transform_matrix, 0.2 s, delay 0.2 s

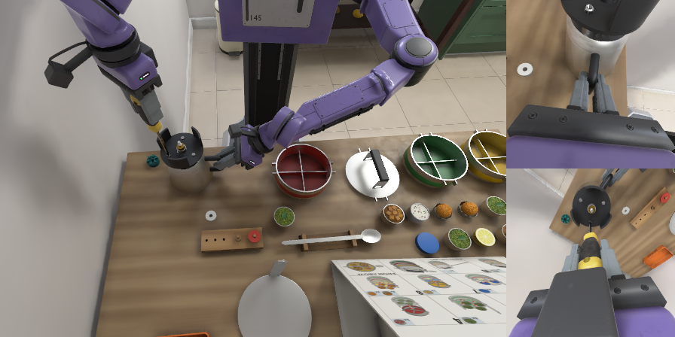R 554 -256 287, 0 0 -100, 60 80 0, 33. L 526 -143 61, 6 -77 -64, -100 -8 0, 14. Base. Camera 896 -50 674, -50 -1 -87, -3 100 1
right matrix: -0.797 0.604 -0.001 0.554 0.604 0.797 0.000 -0.256 0.001 -0.001 -1.000 0.287; gripper: 0.033
left matrix: 0.055 -0.996 0.064 0.526 -0.637 -0.084 -0.766 -0.143 0.769 0.001 -0.640 0.061; gripper: 0.014
base: 0.000 0.000 0.000

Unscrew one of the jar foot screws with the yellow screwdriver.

right matrix: -0.033 0.999 0.004 0.555 0.999 0.033 0.006 -0.256 0.006 0.004 -1.000 0.290; gripper: 0.000
left matrix: 0.054 -0.996 0.066 0.526 -0.638 -0.085 -0.765 -0.142 0.768 -0.001 -0.641 0.061; gripper: 0.000
